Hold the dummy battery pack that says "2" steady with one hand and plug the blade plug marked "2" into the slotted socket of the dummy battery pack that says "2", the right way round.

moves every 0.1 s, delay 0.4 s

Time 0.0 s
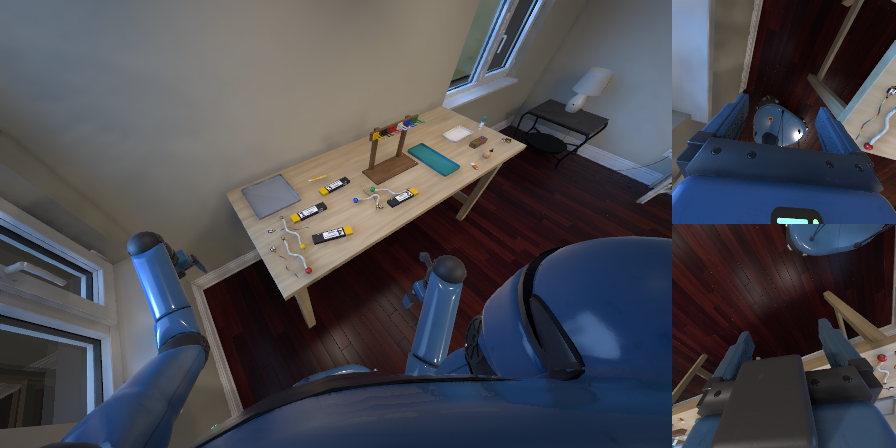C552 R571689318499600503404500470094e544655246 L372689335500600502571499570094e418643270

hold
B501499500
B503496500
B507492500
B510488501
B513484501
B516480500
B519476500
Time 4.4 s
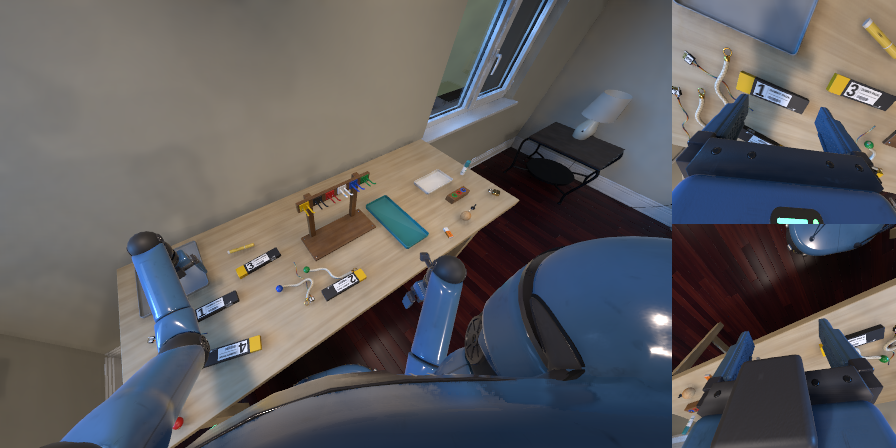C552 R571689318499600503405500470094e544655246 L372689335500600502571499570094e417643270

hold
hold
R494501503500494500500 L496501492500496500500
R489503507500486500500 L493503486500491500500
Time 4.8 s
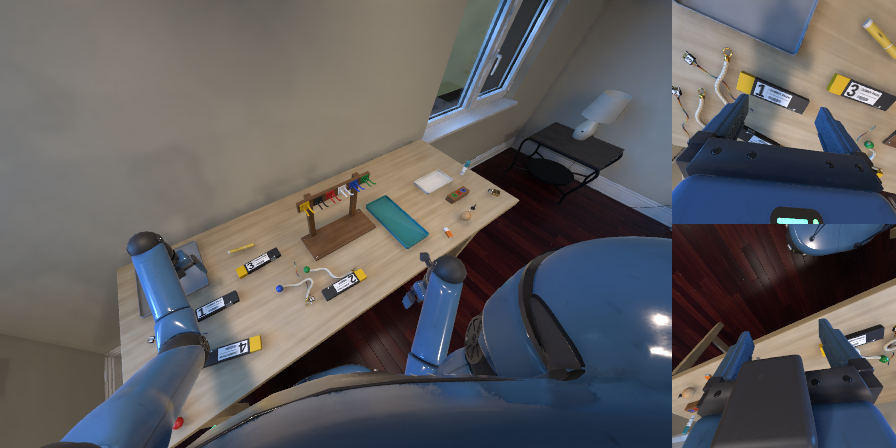C552 R571689318499600503405500470094e544655245 L372689335500600502571499570094e418643270

R488504509501480499500 L492505484501486500500
R489503509502476499500 L491505483502482501500
R489503508502472499500 L490504482503479502500
R488504508502469499500 L490505482505476503500
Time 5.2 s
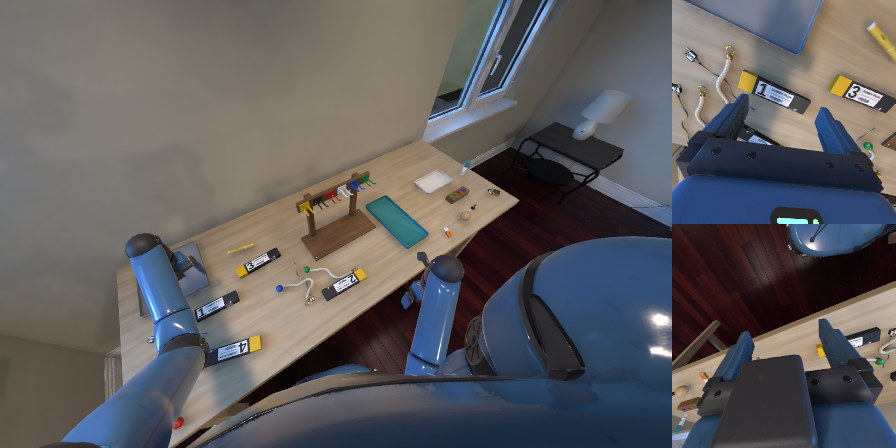C552 R569690319499600503407500464094e544655246 L370689333500600502568499573094e417643269

R488504508503468498500 L490505482506474503500
R489503508504468498500 L489505481507474504500
R488503508504468498500 L489505481507475504500
R488503509505468497500 L489504482508475503500
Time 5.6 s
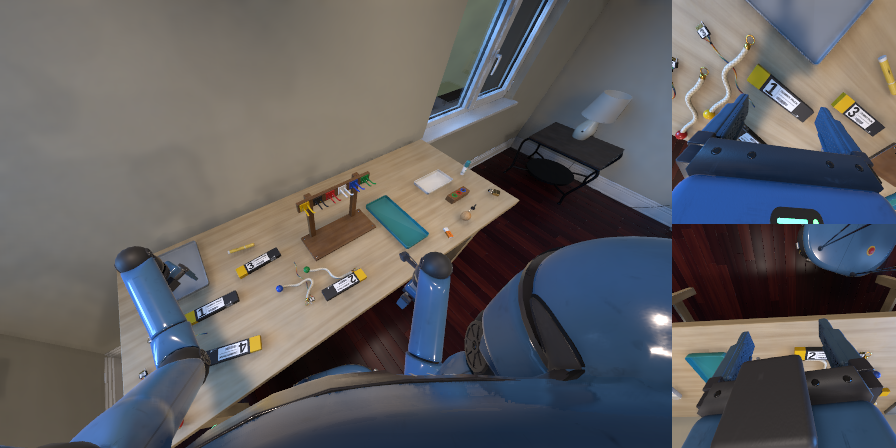C552 R564691323499600505428503430094e546655246 L366692325497600505544496590094e419646263

R488503509505468497500 L488504482508474503500
R489503509504468496500 L489505481508474502500
R489503510505468496500 L489505481508474501500
R488503510505468496500 L489505481507474500500
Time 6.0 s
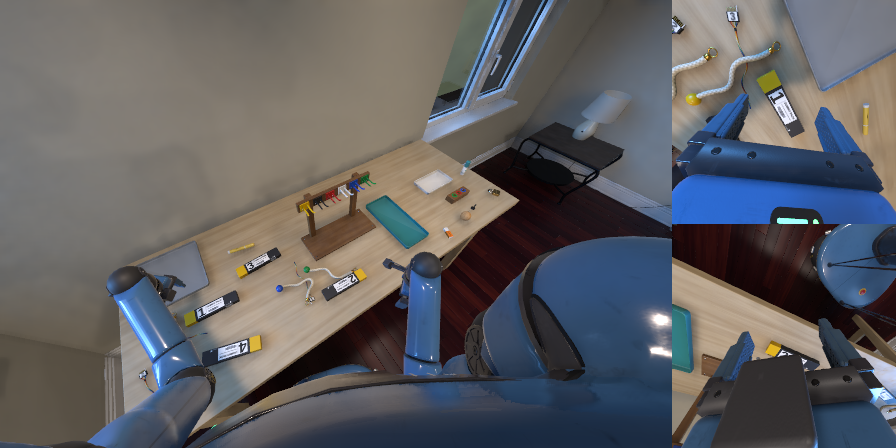C552 R558693327499599510471509405094e547655245 L362694317488598513505487599094e423651254

R488504509505468494500 L489505480506474498500
R488504509504468494500 L489506479506474497500
R488504508503469494500 L490506479505474497500
R488503508503469494500 L490507479505474496500
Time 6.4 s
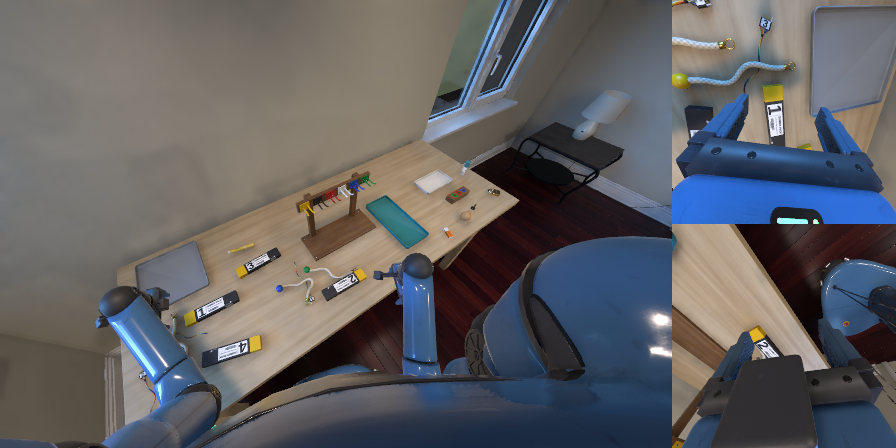C552 R553694331498599517521517404094e548655244 L356696309479596519466475591094e428653247

R489503508502468494500 L490507479504474495500
R489504509502468494500 L491507480503474495500
R488505508501468494500 L491508481503474494500
R488505507501468494500 L491509480502474493500
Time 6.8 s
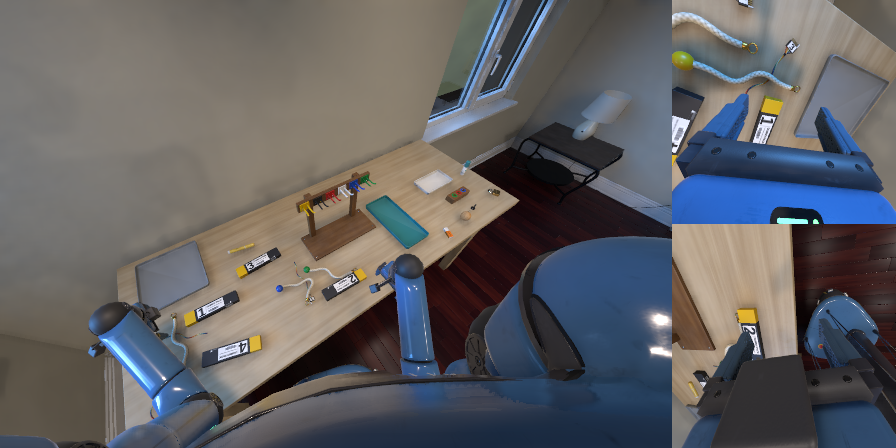C552 R548696335498598521566517427094e550655244 L352699299476595518432470567094e430654243

R488504508501468494500 L492509480501475492500
R488504508501468494500 L492510480500475491500
R488505507500468495500 L493510481499475491500
R489505507499470496500 L493509483499476492500
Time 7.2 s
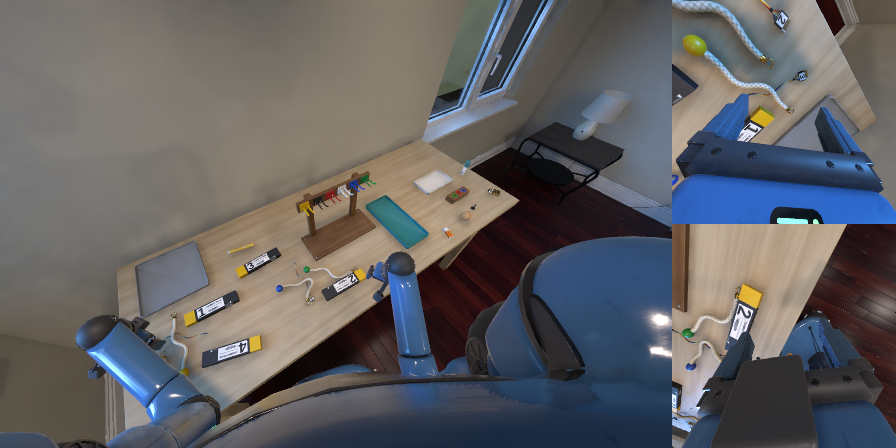C552 R542698339496597522594511469094e550656247 L347702290478597514409475532094e429654241

R494503504499482498500 L496506489499485495500
R498501501
hold
hold
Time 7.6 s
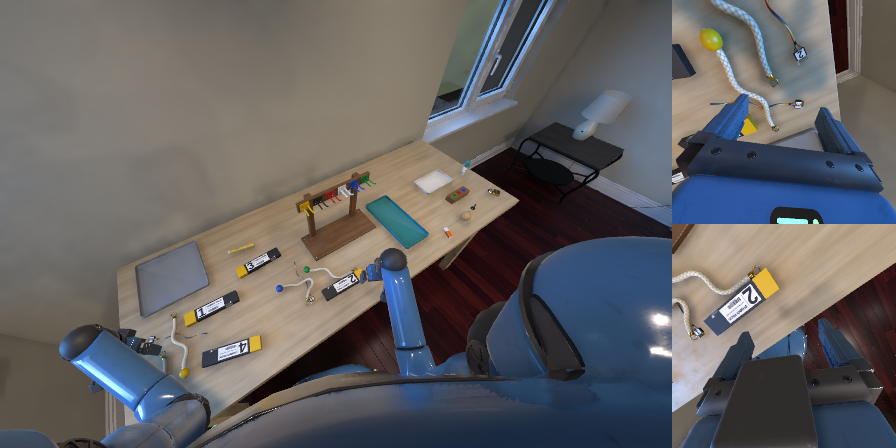C552 R537701342494598520598502518094e551656252 L344707281488599507401488494094e424653242

hold
hold
R495503503499486499500 L497506493499489497500
R490505505498472498496 L494511485499478494490
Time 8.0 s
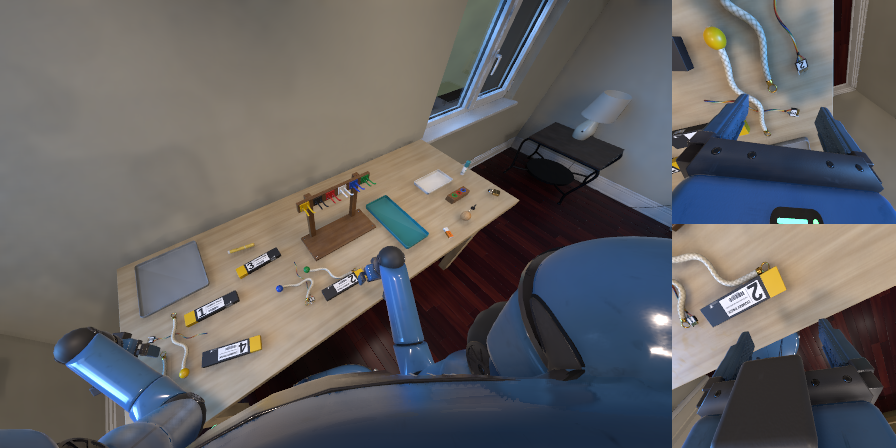C552 R536701343493598519596502528094e550656254 L344708280490599505401491486094e422653242

R487506506497467499500 L493512484499475493500
R487506506497467501493 L494513485499476494480
R488507505497468502500 L494513486499479497500
R489507505497468503500 L495513487499483498476
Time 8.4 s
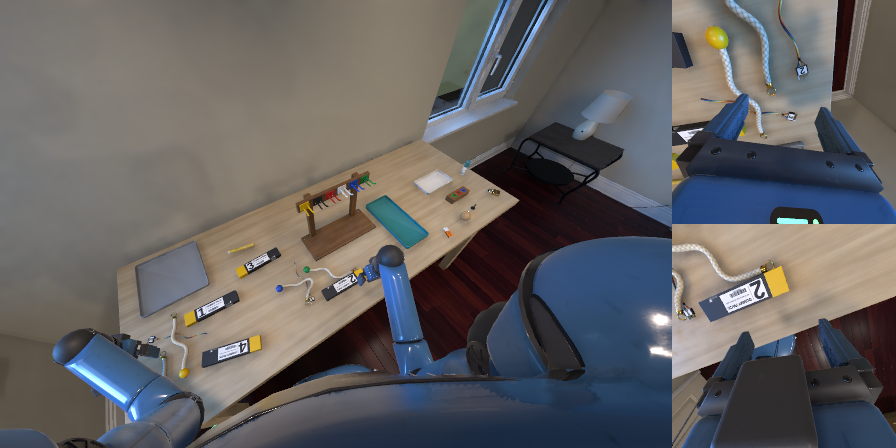C552 R534702344491598517591501542094e550656255 L343710278493600503404494474094e420652243

R489507505497468504496 L495513488500488499500
R489507504498468505493 L495512489500492500490
R489507504499468506500 L496510491
R490507505499468507496 L497507494500499500490
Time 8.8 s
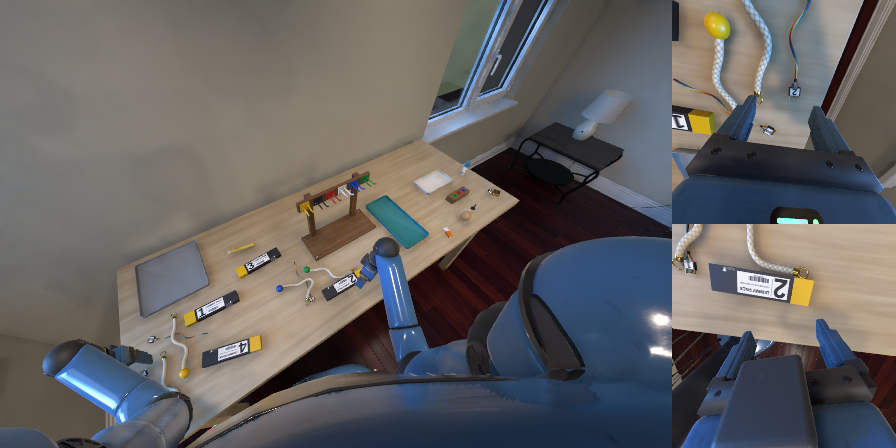C552 R529705346484599506559505581087e549656263 L340716271500600500418500443067e416651242

R490508505501468507500 L498503497
R491509505503470507500
R491509504503472507500
R492509504504476506500 L501500500
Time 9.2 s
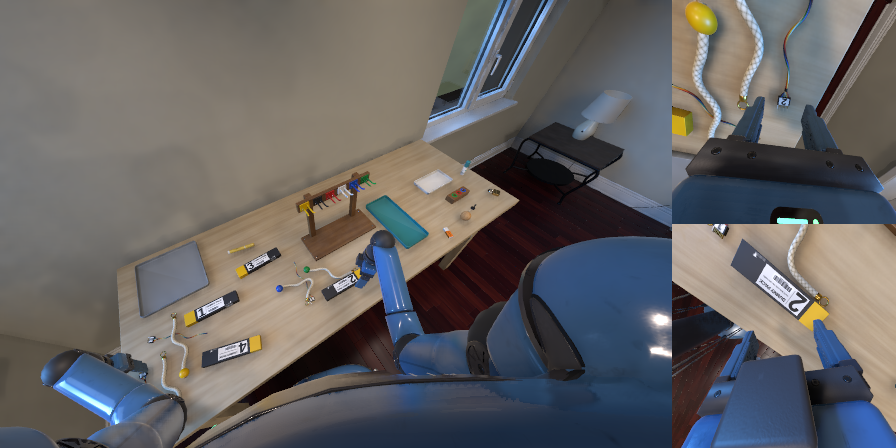C552 R524709348476597492512511599076e548656272 L338721266500600500424500435046e413650242

R492510505505480504500
R492511506504485503500
R493510505502492502500
R494508504501497501500
